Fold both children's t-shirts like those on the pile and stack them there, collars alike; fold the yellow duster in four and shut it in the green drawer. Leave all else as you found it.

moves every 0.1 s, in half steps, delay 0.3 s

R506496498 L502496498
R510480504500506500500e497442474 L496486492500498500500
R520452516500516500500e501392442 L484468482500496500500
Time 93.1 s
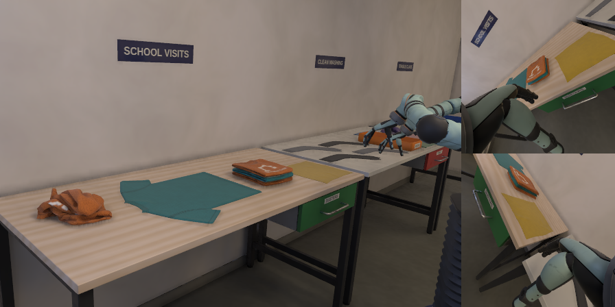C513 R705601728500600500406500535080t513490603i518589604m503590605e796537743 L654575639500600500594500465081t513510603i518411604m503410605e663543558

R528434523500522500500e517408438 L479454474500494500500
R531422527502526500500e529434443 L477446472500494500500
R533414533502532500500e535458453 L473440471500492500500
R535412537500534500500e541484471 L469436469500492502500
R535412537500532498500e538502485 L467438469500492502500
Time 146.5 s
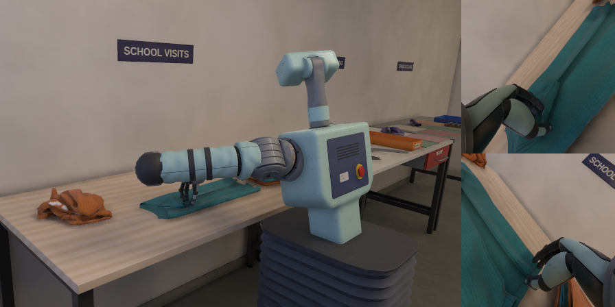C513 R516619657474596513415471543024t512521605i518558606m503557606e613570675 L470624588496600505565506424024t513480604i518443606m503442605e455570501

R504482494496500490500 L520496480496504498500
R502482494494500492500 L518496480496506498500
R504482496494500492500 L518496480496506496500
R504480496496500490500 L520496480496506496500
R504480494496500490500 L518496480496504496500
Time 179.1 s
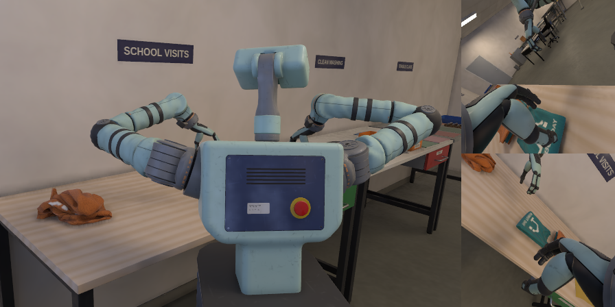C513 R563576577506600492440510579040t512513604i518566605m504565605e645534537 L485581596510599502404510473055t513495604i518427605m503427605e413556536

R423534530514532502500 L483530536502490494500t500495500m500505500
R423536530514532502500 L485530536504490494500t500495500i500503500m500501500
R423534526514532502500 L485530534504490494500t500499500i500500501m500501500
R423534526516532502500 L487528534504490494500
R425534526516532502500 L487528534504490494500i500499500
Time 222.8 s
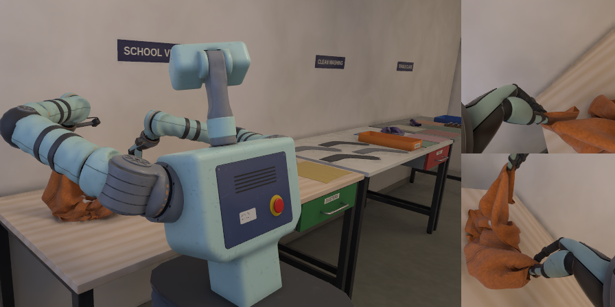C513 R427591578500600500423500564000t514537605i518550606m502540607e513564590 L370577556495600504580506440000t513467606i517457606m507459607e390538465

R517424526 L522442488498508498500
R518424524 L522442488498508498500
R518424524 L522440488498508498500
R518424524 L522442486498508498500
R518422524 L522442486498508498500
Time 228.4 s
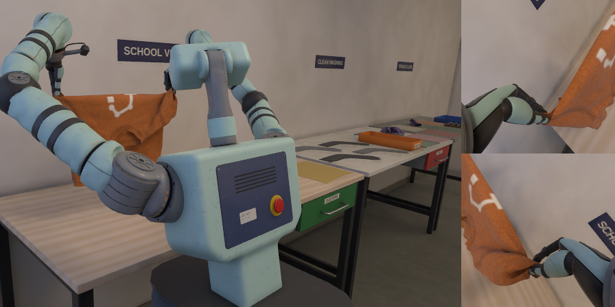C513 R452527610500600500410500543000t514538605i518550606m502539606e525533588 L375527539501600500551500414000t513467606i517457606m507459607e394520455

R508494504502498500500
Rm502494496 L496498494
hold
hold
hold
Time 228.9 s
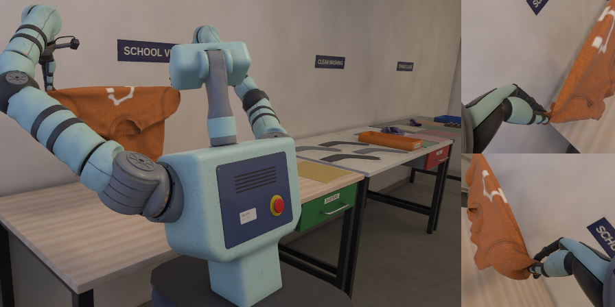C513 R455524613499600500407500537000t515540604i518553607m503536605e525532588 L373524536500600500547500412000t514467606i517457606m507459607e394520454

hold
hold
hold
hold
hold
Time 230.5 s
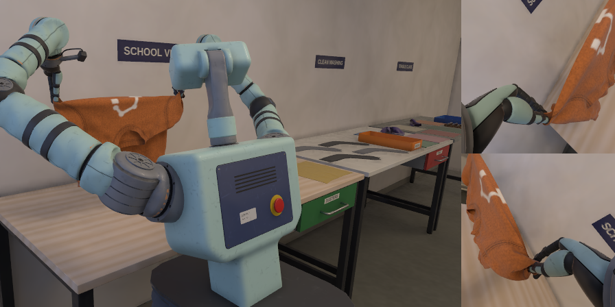C513 R459533609500600501407500537000t515540604i518553607m503536605e533539591 L379533532500600501547501412000t514467606i517457606m507459607e390523445

R488540516500500500500 L486540512
R480544524 L478544520500500500500
R480546524502502502500 L478546522502500502500
R480544522 L480544520
R482540522 L480542518
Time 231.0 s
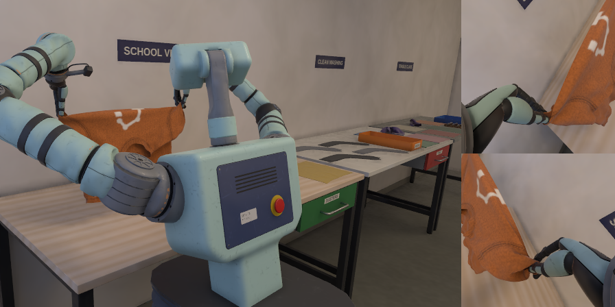C513 R459542608500600500407500537000t515540604i518553607m503536605e537545593 L382542531500600500547500412000t514467606i517457606m507459607e388526441

R484540522502500502500 L480542518502502502500
R482544522 L480544520
R480544522502502502500 L478544520502500502500
R480544524 L478544520
R482542522502500502500 L478544520502500502500
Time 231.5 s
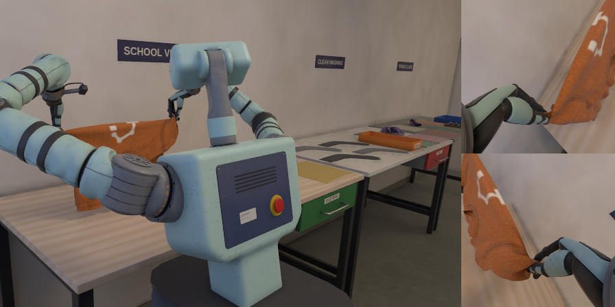C513 R453555615498600501407498537000t515540604i518553607m503536605e534553594 L376555538499600501547502412000t514467606i517457606m507459607e386533445

R482542522 L478544520
R482542522502502502500 L480542520502500502500
R484542518 L482542516
R500538502 L498540498
R518534484500500500500e518532500 L516536482
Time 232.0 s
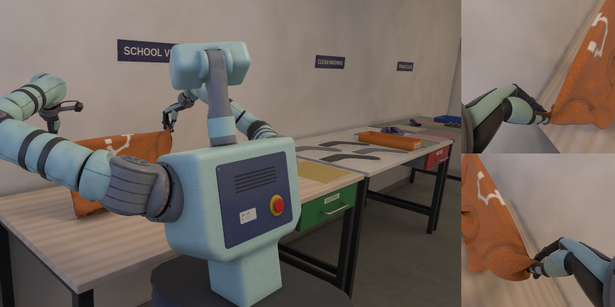C513 R446569622497600502407496537000t515540604i518553607m503536605e530562594 L369569545498600503547503412000t514467606i517457606m507459607e384542451

R528532477500500498500 L525532472500500500500
R529532475 L525532470498500498500
R527534475498500498500 L525534472
R526534477 L525534474
R526534477498500496500 L525536474496500498500
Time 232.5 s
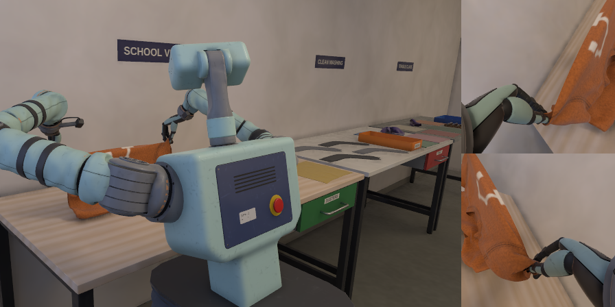C513 R448579621497600502407496537000t515540604i518553607m503536605e536569594 L372579543498600503547504412000t514467606i517457606m507459607e383546446

R526532477 L525534472
R526532477 L525534472
R527532475500502498500 L525534472498500500500
R527532475498502496500 L525534472496500498500
R524530476 L523532474
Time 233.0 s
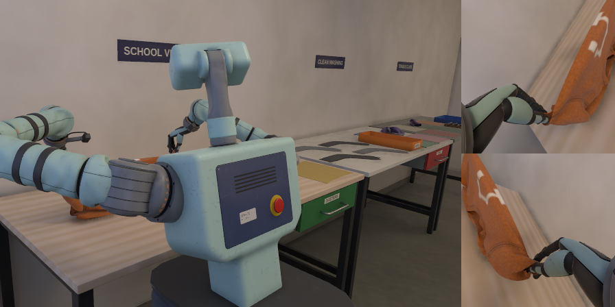C513 R455589614498600501407498537000t515540604i518553607m503536605e546573593 L378589537499600501547502412000t513467606i517457606m507459607e381549440

R516518486 L512518484
L504506492
hold
R502498498
hold
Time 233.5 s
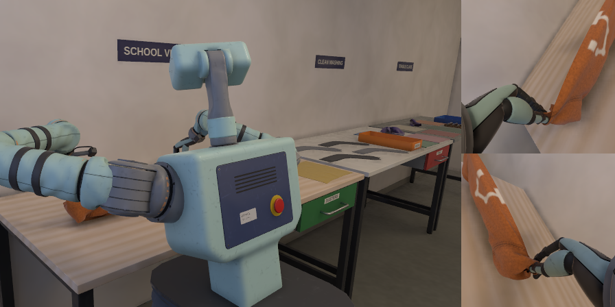C513 R460597609500600500407500538000t515540604i518553607m503536605e552575592 L383597532500600500547500412000t513467606i517457606m507459607e381551438

hold
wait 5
R510508490 L510512486
R518520482 L520528478
R520524478 L525532474
R520524478 L523532474
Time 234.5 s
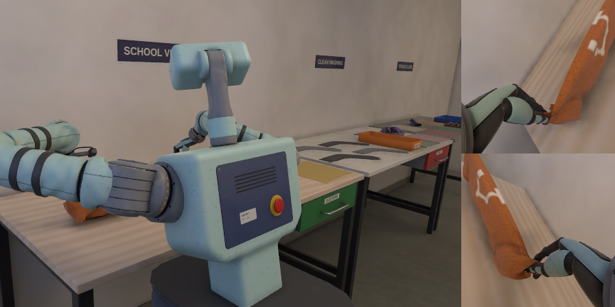C513 R460597609500600500407500538000t515540604i518553607m503536605e553575592 L384597532500600500547500412000t513467606i517457606m507459607e381551437

R520526478 L522532476
R520526478 L522532476
R520524478 L523532474
R520524478 L525534474e498510488
R520526478 L525534474
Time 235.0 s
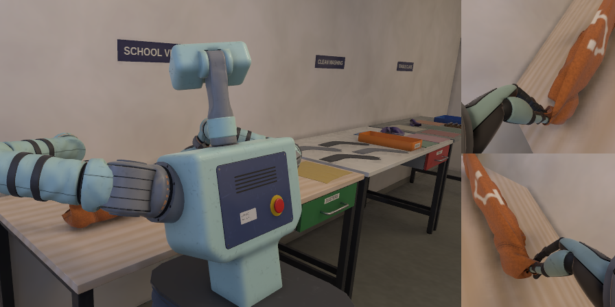C513 R465605603500600500407500538000t515540604i518553607m503536605e560578590 L390607526500600500547500412000t513467606i517457606m507459607e380555433

R522526478 L524532476
R522524478 L524532476
R520524478500498498500e516514490 L525532474
R520526478e516518488 L523532474
R518524478 L522530476
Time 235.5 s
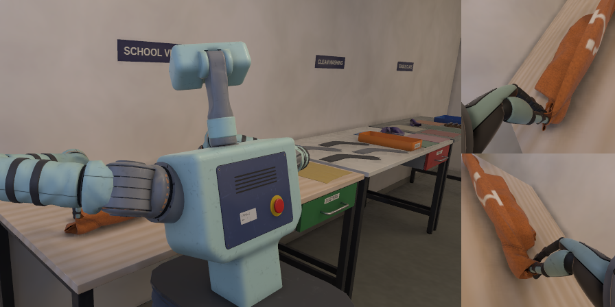C513 R470612599500600500407500538000t515540604i518553607m503536605e565579588 L396615521500600500547500412000t513467606i517457606m507459607e380558431

R512512484 L514518484t501484494i500508496m497503496
L506506490t500502498i501494500m497492499
Lt499515499i500484501m498482499
L502498494t498518498i499483499m499484499
R500498498 Lt497519498i499485498m499486499
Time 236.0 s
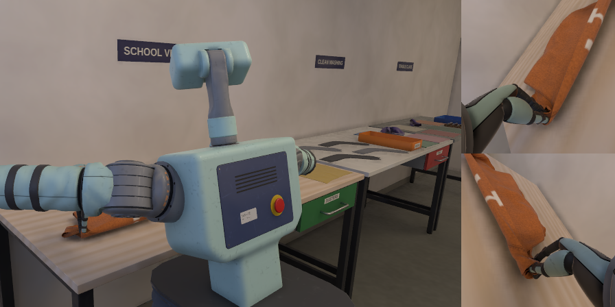C513 R475618594501600501407500537000t515540604i518553607m503536605e570582585 L401623516500600500547500412000t514466606i518456606m505458607e380562429

L504496494t499508499i500494499m499494499
Lt500502500i500499500m500497500
L502496496t500499501
L502496496
L502492496
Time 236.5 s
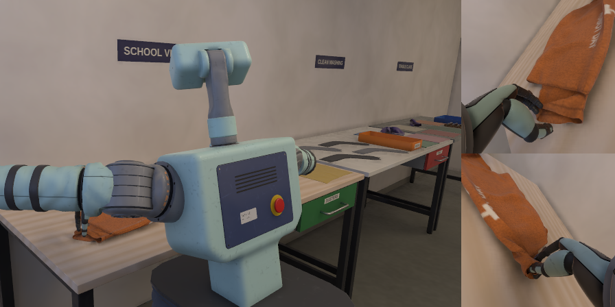C513 R475618594501600500407501537000t515540604i517553607m503536605e570582585 L401623515500600500547500412032t513484604i518438605m503439605e380562428

R502496498 L496474494t500499500
L490454494
L488444494
L490442498
L495438526
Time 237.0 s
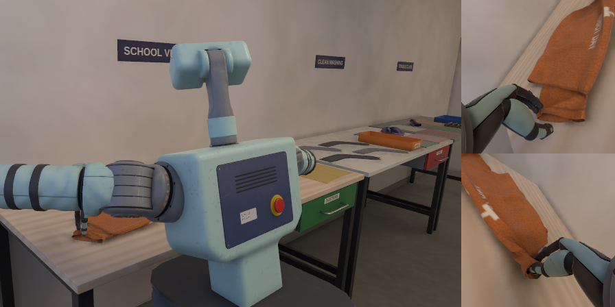C513 R475618594501600500407501537000t515540604i517553607m503536605e570582585 L401619514500600500547500412031t513483604i518439605m504439605e381558426

L501434556
L505432570
L507430570
R502496498500500502500 L507430568
L507430568502500500500
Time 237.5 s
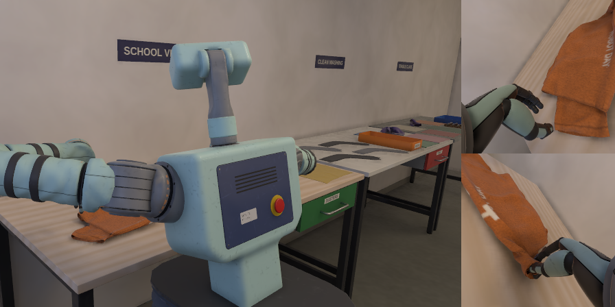C513 R475618594501600500407501537000t515540604i517553607m503536605e570582585 L399603522500600499547500412030t513482604i518439605m504439605e381550434

L507430568
L505430568
L505430568
L505436562
L503460536
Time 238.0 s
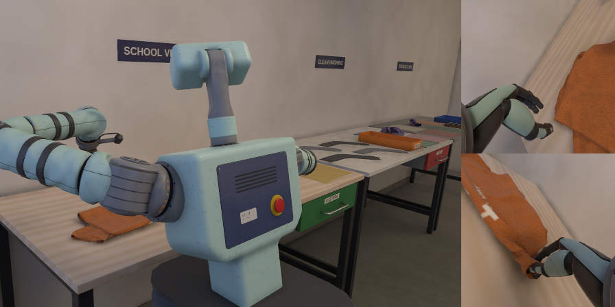C513 R475618594500600500407500537000t515540604i517553607m503536605e570582585 L401584542500600499547499412030t513482604i518439605m504439605e385542453

hold
L500496496
hold
hold
hold
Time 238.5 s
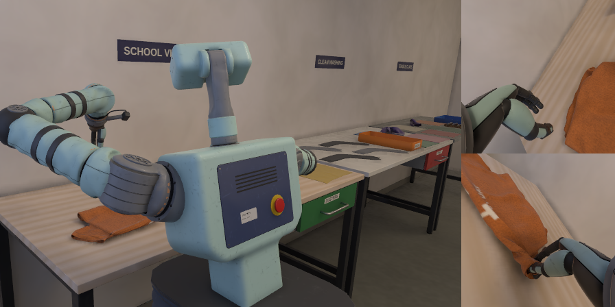C513 R475618594500600500407500537000t515540604i517553607m503536605e570582585 L401573553500600499547499412030t513482604i518439605m504439605e388539461

R500498500
L498498498
R500498498
hold
L500496496
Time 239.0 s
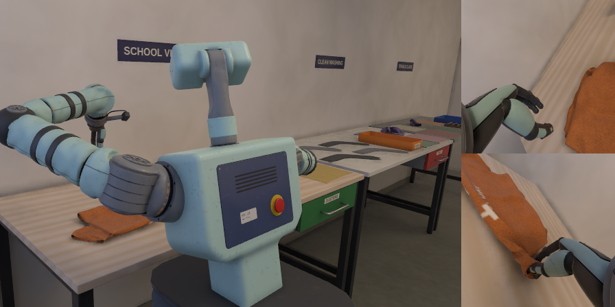C513 R475618594500600500407500537000t515540604i517553607m503536605e570582585 L401574553500600500547500412030t513482604i518439605m504439605e388539462

hold
R504500496 L498502490
R510510496 L494510482
R514516496 L494516476
R516516496 L495516472
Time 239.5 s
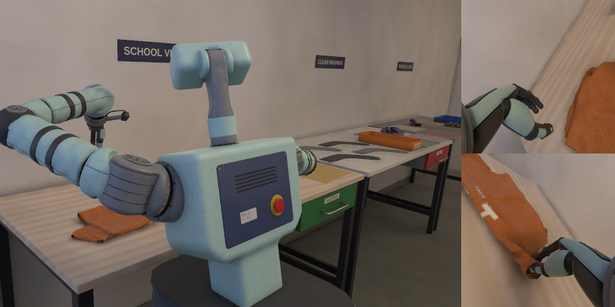C513 R475619594500600500407500537000t515540604i517553607m503536605e570582585 L401574553500600500547500412030t513482604i518439605m504439605e388539461

R512512494t500514493i500485494m501499498 L493514474
R508504496t498498499i500496498m500510501 L494514478
R504498498t498479501i500508499m500524502 L496514480500500500500
Rt498476501i499513499m500527502 L494512480
R504496498t498473500i500514499m501522500 L494512480
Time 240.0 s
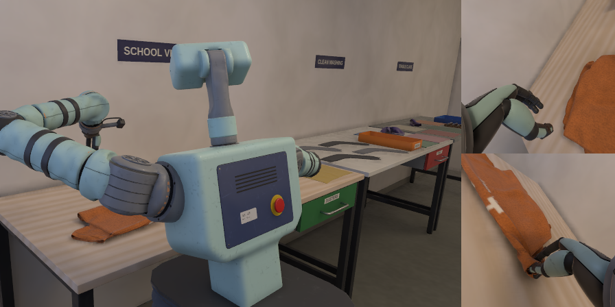C513 R478623593500600500407500537000t515540604i518553606m503537604e574583583 L399579547500600500547500412030t513482604i518439605m504439605e386541456

Rt499485499i500508500 L496512480
R504498496t499494499i500502500m500504499 L496512480
Rm500501500 L496514480
R504496498 L496514480
L496512480
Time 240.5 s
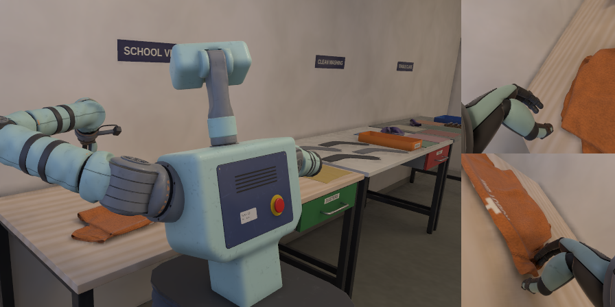C513 R479623593500600500407500537040t513513604i518566605m504565605e575582582 L398583542500600500547500412030t513482604i518439605m504439605e384543451

R502486498 L496512478
R504470498 L498514476
R504460498 L501516472
R504456500 L501516470
R502456500 L501514472
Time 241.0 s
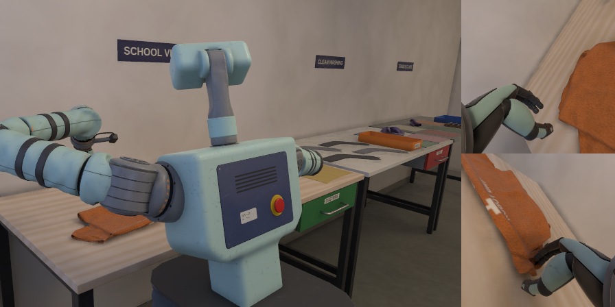C513 R480620593500600500407500537040t513513604i518566605m503566605e576580583 L397588536500600500547500412030t513482604i518439605m504439605e382546444

R502456500 L501514472
R494456506500504500500t500505500i500495500m500495500 L501522472
R474454511500508500500i500497500m500498500 L501530474
R460452515500512500500t500501500m500498500 L501536474e498512484
R456452517500514500500t500502500i500498500m500499500 L501536474
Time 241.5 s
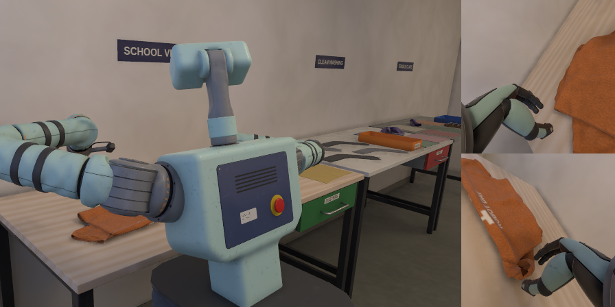C513 R480610594500600500407500537040t513513604i518566605m503566605e576573584 L397593529500600500547500412030t513482604i518439605m504439605e382547439

R468462513500510500500t501509499i500493499m500496499 L502526480
R486480504t500501500i500499500m500499500 L500510490
Rt500508499i500495499m500497499
Rt499497501i500502501m500500501 L502496498
Ri500502500
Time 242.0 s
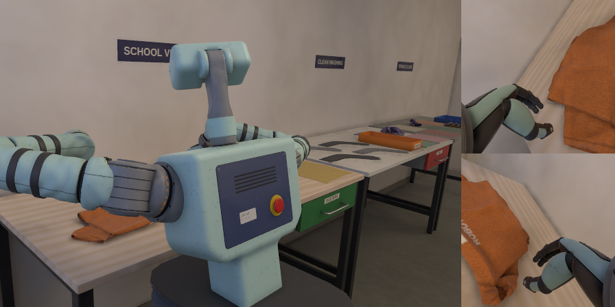C513 R470599598501600500411501546026t513521604i518558605m504561605e564571589 L397602524500600500547500412030t513482604i518439605m504439605e381551433

R498508500500508500500t500498500i500501500 L502506500
R490524504500520500500t501505499i500496499m500498499 L504522502500502500500
R484536508502528500500t500502500i500498500m500497500 L506534504
R484538508502532500500t500504499i500499500m500498499 L506536504500504500500
R484538508500532502500t501510498i500495499m500496499 L508536504
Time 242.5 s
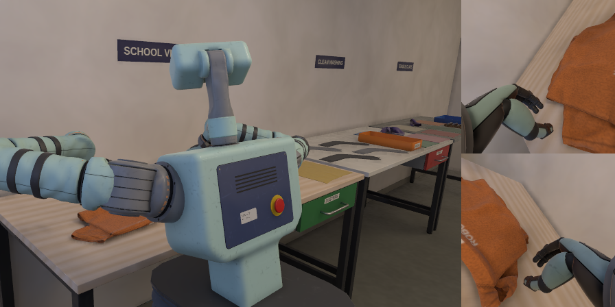C513 R470602599500600500415501553026t513521604i518559605m504560605e562572590 L397604524500600500547500412030t513482604i518439605m504439605e381552434

R484538508500532502500t500499500i500500501m500499500 L508536502502502500500
R484538508502532500500t500496501i500501501 L508536504502504500500
R484538508502532500500 L508536504500504500500
R488538504502524500500i500501500 L506534502
R496534500502512500500 L502530500
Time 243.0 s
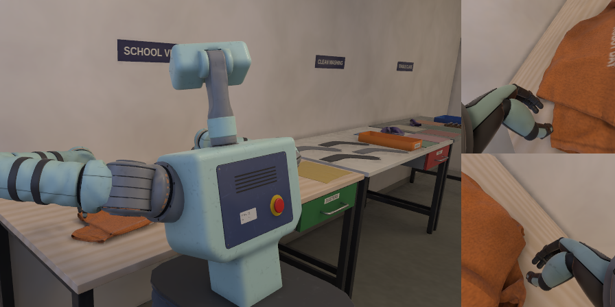C513 R465614602500600500435500576020t513524604i518557605m504557605e554580591 L399615526500600500544500410030t513482604i518439605m504439605e380559436

R502532498 L502528498
R502532498 L502526498
R502526498 L502522498
R502516498 L500514498
R500508498 L500508498
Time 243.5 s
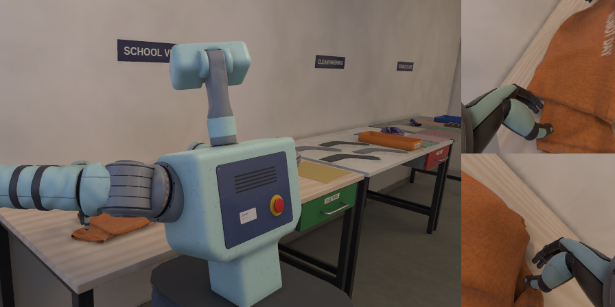C513 R463625603500600500445500583024t513521604i518558606m504557605e551586589 L399625526500600500543500410030t513482604i518439605m504439605e380566438

R500506498 L502506498
R500504498 L502504498
hold
hold
hold
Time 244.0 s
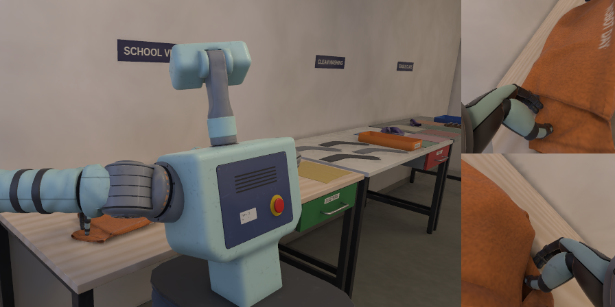C513 R463628603500600501444500583024t513521604i518558606m504557605e551588589 L399628526500600500543500410030t513482604i518439605m504439605e381568438

Rt500505500i500494500m500495500 Lt500496500i500504500m500505500
R502502498
Ri500494500m500495500 Lt500496500i500505500m500505500
Rt501505500i500494500m500495500 Lt500496500i500505500m500505500
Ri500494500m500495500 L500500498t500496500i500505500m500505500
Rt501505500i500493500m500495500 Lt500496500i500505500m500505500
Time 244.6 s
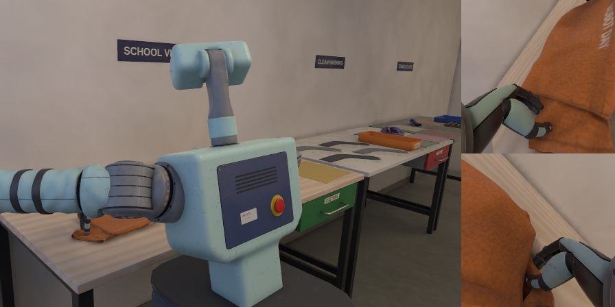C513 R463628602500600500444500583017t512523604i518553606m504553605e551588589 L399628526500600500543500410024t513479604i517442605m504443605e381568438

Rt500505500i500493500m500495500 Lt500496500i500505500m500505500
Rt500506500i500493499m500495500 Lt500496500i500505500m500505500
Rt500506500i500493498m500495500 Lt500496500i500505500m500505500
Rt501501499m500494499 Lt500496500i500505500m500505500
Rm500494500 Lt500495500i500505500m500505500
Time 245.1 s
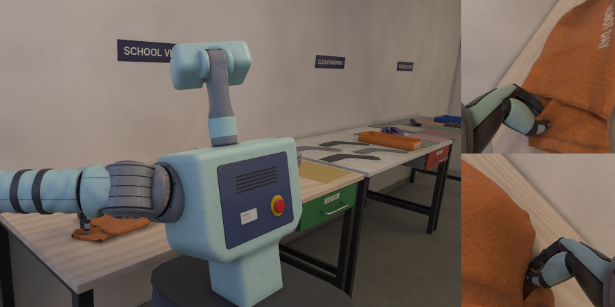C513 R463628602500600500444500583005t512527605i518544606m504546606e551588589 L399628526500600500543500410012t513474604i517449605m504451605e381568438

Rt501506499i500499500m500499500 Lt500495500i500506500m500505500
Rt501513497i499496498m500499498 Lt500495500i500506500m500505500
Rt502519495i499492497m500498497 L502502498t500494500i500507499m500506500
Rt502520493i498490496m500496497 Lt500493499i500506498
Lt500494499i500504499m500503499
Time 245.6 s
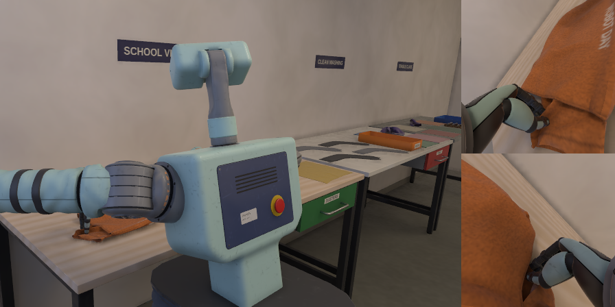C513 R463628602500600500444500583000t512528605i518541605m503541606e551588589 L399628526500600500543500410002t513470605i518455606m504457606e381568438

Rt502518493i498489495m501495498 Lt501486496i499508497m500505497
Ri501488495 Lt502480493i498512495m500507496
Lt502478492i498514494m501508496
R502502498
L500502496
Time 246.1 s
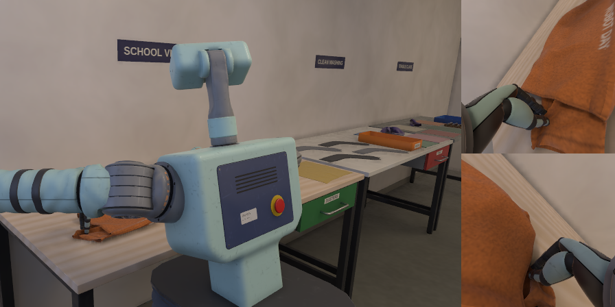C513 R463628602500600501444500583000t511532604i514542605m503541605e551588589 L399628526500600500543500410000t513469606i518458606m503459606e381568438

R502502496 L502502496
hold
R502502496 L502502496
hold
R504502496 L502502496
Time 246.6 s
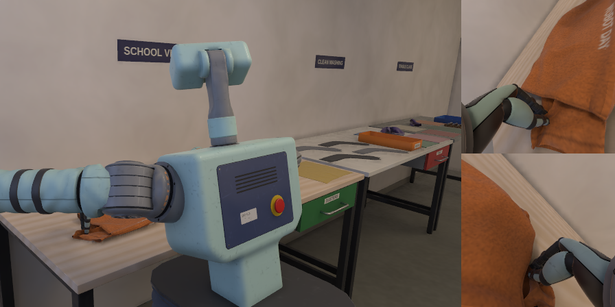C513 R463628602500600501444499583000t512532605i517541605m504541605e551588589 L400628526500600500543500410000t513469606i518459605m505459606e381568437

L502502496
R502502496 L502502494
R502502496
hold
hold
hold
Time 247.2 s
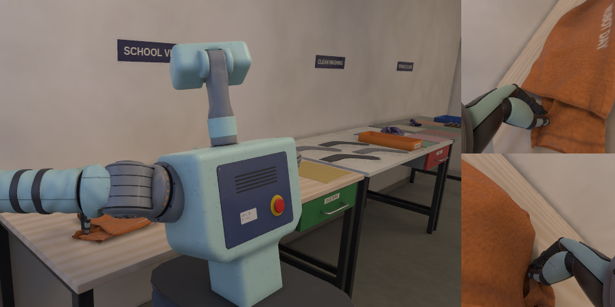C513 R464628602500600501444499583000t512532605i517541605m504541605e552588589 L400628525500600500543500410000t513469606i518459605m505459606e380567437

Ri499489495
R502500498t502511496i500495498m500500499
Rt501498499i501510501m499510500
R502498500t501489500i501515500m500513500
R502496500t501487500i500517500m500515500
R502496500t500487500i500512499
R502494500t500490500i500505499
R502490500500498500500i500501500
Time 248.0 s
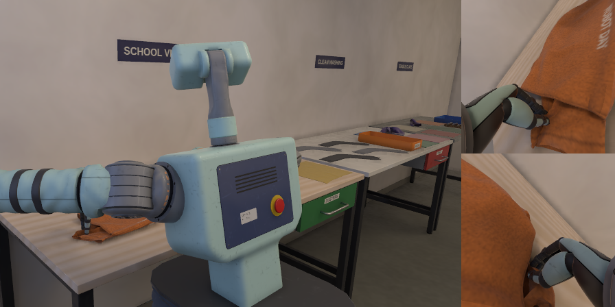C513 R464628602500600501444500583016t513525604i518554606m504553605e552588589 L400628525500600500543500410000t513469606i518459605m505459606e380567437

R498474500500496500500t500499500
R496458502500494500500t500503500
R494450502498492500500
R494450502498490500500
R494450504500490500500
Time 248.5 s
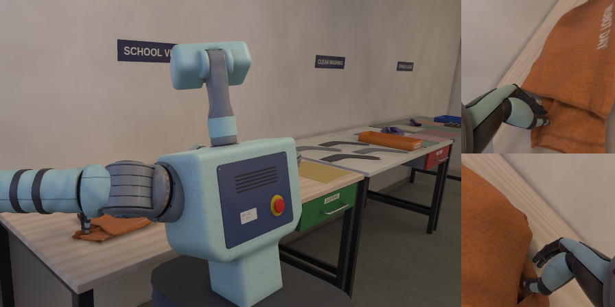C513 R464623603500600501442500581029t513517604i518559605m504559605e552585590 L400628525500600500543500410000t513469606i518459605m505459606e381567437

R488454500500492500500t500497501i500504500m500504501
R458470485500492500500t500495501m500505501
R425488470500490500500t500496500i500504500
R411496464500490500500m500502500 L500502498
R411498462500490500500
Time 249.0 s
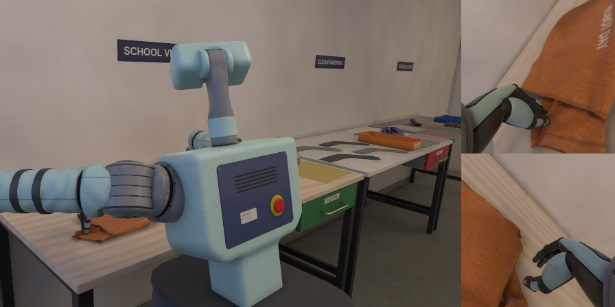C513 R458611602500600500435500576032t513517605i518562605m504561606e547580592 L400628525500600500543500410000t513469606i518459605m505459606e381567437

R411498462500490502500e408522486
R411496462502490502500
R411498462502488502500
R411498464500488502500
R411498464500490502500
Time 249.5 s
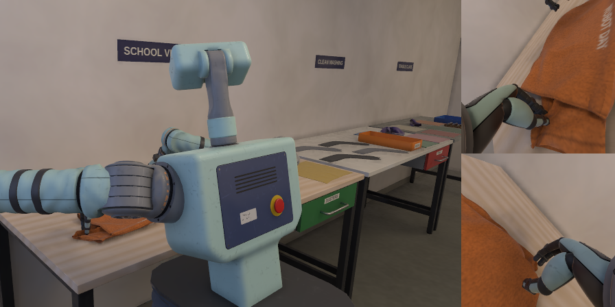C513 R436611593501600499429501570036t513515604i518564605m504563606e527584590 L400628525500600500543500410000t513469606i518459605m505459606e380567437

R419500466502492502500
R450522477502494502500
R484544492
R502554500
R504552500
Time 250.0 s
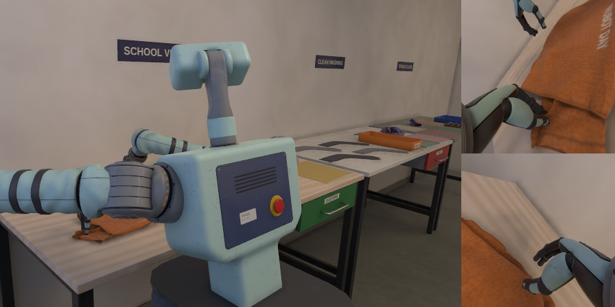C513 R412612584501600499422501563036t513515604i518564605m504563606e504584583 L400628525500600500543500410000t513469606i518459605m505459606e380568437

R502536498
R502520498
R502514500
R502514500
hold
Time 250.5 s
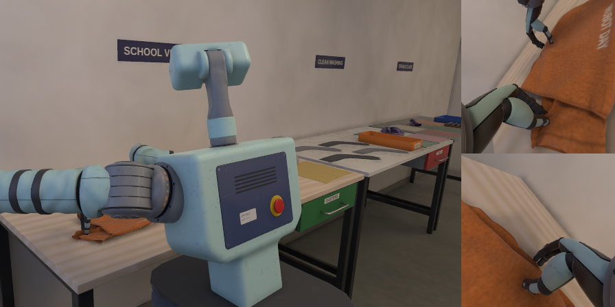C513 R412625584500600500422500562036t513515604i518564605m504563606e504591580 L400628525500600500543500410000t513469606i518459605m505459606e380568437

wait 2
Rt500503501i500497500m500497500
Rt500505501i500495500m500494500
R502500498t500505500i500495500
Rt500506500i500494500m500494500
Rt500506500i500494500m500494500
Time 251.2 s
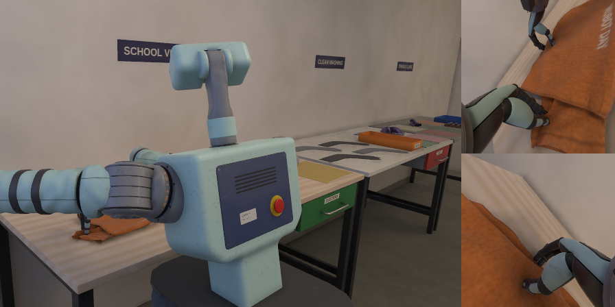C513 R412627584500600500422500562035t513515604i518563605m504563606e504592579 L400628525500600500543500410000t513469606i518459605m505459606e380568437

Ri500494500m500494500
Rt500506500i500494500m500494500
Rt500507500i500494500m500494500
Rt500507500i500494500m500494500
Rt500508499i500494499m500494499
